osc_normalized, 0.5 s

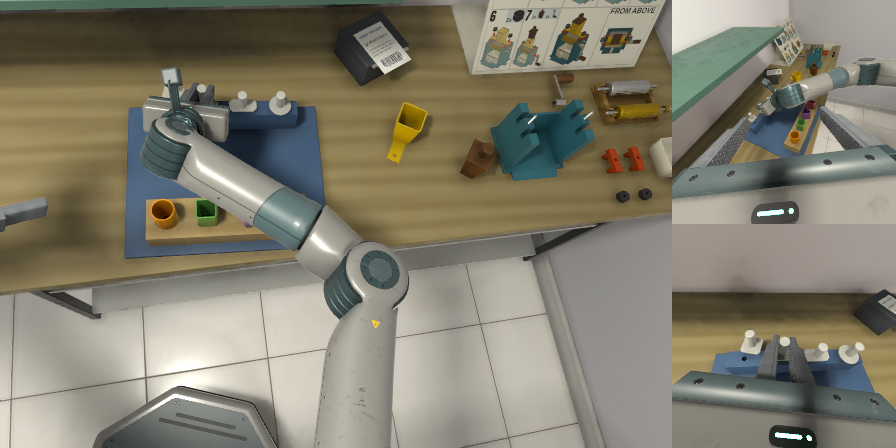R 804 128 956, 77 13 -62, 16 -99 -1, 17. L 492 230 1218, 64 -57 -51, -65 -76 4, 128. Base. Camera 318 -108 1773, 34 -7 -94, 22 -96 16

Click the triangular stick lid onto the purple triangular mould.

[-0.224, -0.160, 0.373, -0.006, -0.009, 0.347, 0.86, -0.001, 0.000, 0.000, 0.000, 0.000, 0.000, -1.00, 0.000, 0.000, 0.000]
